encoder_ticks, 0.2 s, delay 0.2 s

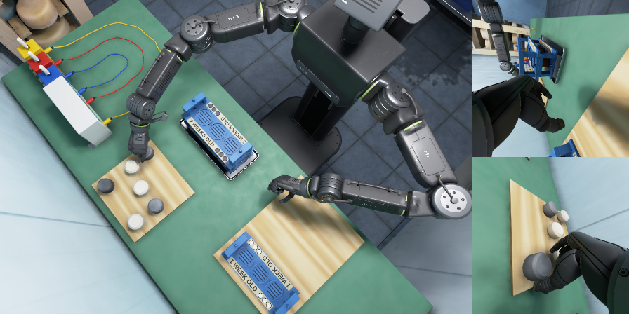R joints 82 35 -91 53 98 -44 -36, 708 -251 56, 15 -15 -98, 71 71 0, 42, tips 13 2 105, 13 77 106, 5 36 62, -9 33 55, -18 33 50. L joints 101 74 -116 131 67 -25 -36, 465 181 98, 64 1 -77, 0 100 1, 30, tips 12 -10 105, 13 -68 105, 5 -36 63, -8 -34 55, -18 -33 50. Torso joints 670. Base. Camera 678 204 1123, -19 -20 -96, -75 66 1
2984,2448,1018,2647,3167,1543,1637,42,13,2,105,13,77,106,5,36,62,-9,33,55,-18,33,50,3195,2887,727,3533,2816,1761,1633,30,12,-10,105,13,-68,105,5,-36,63,-8,-34,55,-18,-33,50,670,0,0,2048

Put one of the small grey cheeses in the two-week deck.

2958,2440,1024,2633,3165,1562,1624,37,13,6,105,13,74,106,5,36,62,-9,33,55,-17,33,50,3195,2887,727,3533,2816,1761,1633,30,12,-9,105,13,-68,105,5,-36,62,-8,-34,55,-18,-33,50,670,0,0,2048
